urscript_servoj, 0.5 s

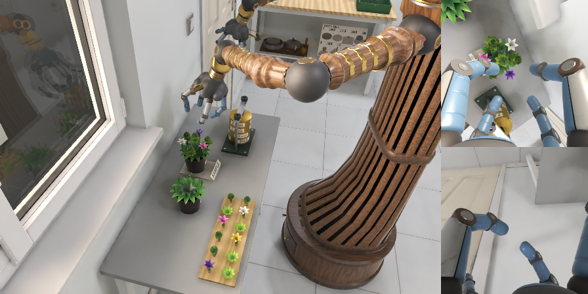R joints 72 76 -98 116 55 -79 17, 677 -398 279, 35 -9 -93, 82 52 26, 36, tips 0 -28 163, 146 0 157, 0 28 162, -146 0 158. L joints 42 89 -104 105 67 -65 -103, 757 149 288, 34 -7 -94, 93 14 33, 79, tips 0 50 179, 50 0 179, 0 -49 179, -50 0 179. Torso joints 459. Camera 617 1286 1098, 4 -75 -66, -100 -6 2
servoj([1.2516, 1.3210, -1.7050, 2.0230, 0.9649, -1.3751, 0.2926]) # right
rq_move(209) # right
set_thumb([0.000, -0.028, 0.163]) # right
set_index([0.146, 0.000, 0.157]) # right
set_middle([0.000, 0.028, 0.162]) # right
set_ring([-0.146, 0.000, 0.158]) # right
servoj([0.7287, 1.5493, -1.8217, 1.8271, 1.1677, -1.1290, -1.7918]) # left
rq_move(151) # left
set_thumb([0.000, 0.050, 0.179]) # left
set_index([0.050, 0.000, 0.179]) # left
set_middle([0.000, -0.049, 0.179]) # left
set_ring([-0.050, 0.000, 0.179]) # left
set_torso([0.459])

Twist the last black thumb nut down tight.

servoj([1.2514, 1.3216, -1.7045, 2.0240, 0.9649, -1.3760, 0.2933]) # right
set_middle([0.000, 0.027, 0.162]) # right
servoj([0.7278, 1.5334, -1.8323, 1.8385, 1.1071, -1.1338, -1.7097]) # left
